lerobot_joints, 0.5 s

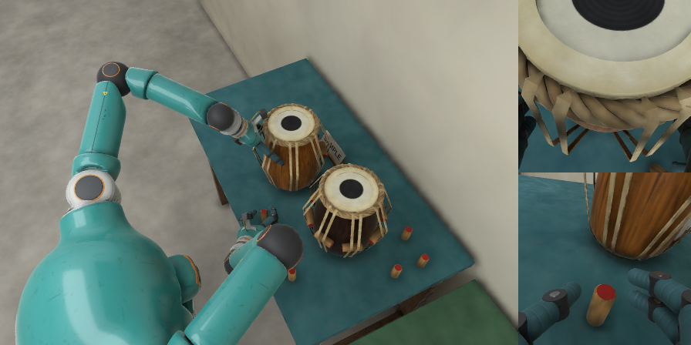R joints 121 6 -133 107 -6 -68 -139, 450 163 822, 66 64 -39, 75 -60 28, 43, tips 0 -31 145, 12 29 146, -12 29 146. L joints 104 88 -86 120 -112 59 -26, 548 284 968, 55 -2 -83, -3 -100 0, 126, tips 0 75 145, 12 -74 146, -12 -74 146. Torso joints 441. Base. Camera 204 -412 1919, 23 53 -81, 87 -49 -7
{"right_j1.pos": 121.1, "right_j2.pos": 5.9, "right_j3.pos": -133.3, "right_j4.pos": 106.9, "right_j5.pos": -6.0, "right_j6.pos": -67.8, "right_j7.pos": -139.0, "right_grip.pos": 34, "right_thumb_x.pos": 0.0, "right_thumb_y.pos": -30.7, "right_thumb_z.pos": 145.4, "right_index_x.pos": 11.5, "right_index_y.pos": 29.3, "right_index_z.pos": 146.5, "right_middle_x.pos": -11.5, "right_middle_y.pos": 29.2, "right_middle_z.pos": 146.5, "left_j1.pos": 103.7, "left_j2.pos": 87.7, "left_j3.pos": -86.4, "left_j4.pos": 120.2, "left_j5.pos": -111.7, "left_j6.pos": 59.3, "left_j7.pos": -26.0, "left_grip.pos": 100, "left_thumb_x.pos": 0.0, "left_thumb_y.pos": 75.2, "left_thumb_z.pos": 145.3, "left_index_x.pos": 11.5, "left_index_y.pos": -74.1, "left_index_z.pos": 146.5, "left_middle_x.pos": -11.5, "left_middle_y.pos": -73.7, "left_middle_z.pos": 146.4, "t1.pos": 441.1, "forward.pos": 0.0, "left.pos": 0.0, "turn_left.pos": 0.0}

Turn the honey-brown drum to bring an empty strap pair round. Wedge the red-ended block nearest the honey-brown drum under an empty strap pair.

{"right_j1.pos": 120.8, "right_j2.pos": 5.6, "right_j3.pos": -133.4, "right_j4.pos": 105.9, "right_j5.pos": -6.0, "right_j6.pos": -67.3, "right_j7.pos": -139.0, "right_grip.pos": 15, "right_thumb_x.pos": 0.0, "right_thumb_y.pos": -18.7, "right_thumb_z.pos": 145.4, "right_index_x.pos": 11.5, "right_index_y.pos": 17.2, "right_index_z.pos": 146.5, "right_middle_x.pos": -11.5, "right_middle_y.pos": 17.2, "right_middle_z.pos": 146.5, "left_j1.pos": 103.4, "left_j2.pos": 87.4, "left_j3.pos": -86.4, "left_j4.pos": 120.2, "left_j5.pos": -112.3, "left_j6.pos": 59.4, "left_j7.pos": -25.2, "left_grip.pos": 85, "left_thumb_x.pos": 0.0, "left_thumb_y.pos": 62.2, "left_thumb_z.pos": 145.3, "left_index_x.pos": 11.5, "left_index_y.pos": -61.0, "left_index_z.pos": 146.7, "left_middle_x.pos": -11.5, "left_middle_y.pos": -60.7, "left_middle_z.pos": 146.4, "t1.pos": 441.1, "forward.pos": 0.1, "left.pos": 0.0, "turn_left.pos": 0.0}
